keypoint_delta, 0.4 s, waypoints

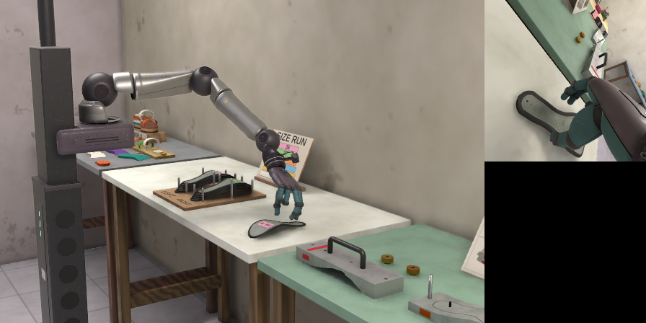R 129 554 1870, -15 97 -19, 62 -6 -78, 58, tips 15 10 125, 24 84 126, 6 83 125, -10 40 66, -22 39 59. Base. Camera 601, 0 21 98, 100 0 0

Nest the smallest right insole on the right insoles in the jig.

R500502500503500497497500503t500500500i500501500m500500500r500500500l500500500 B500500500
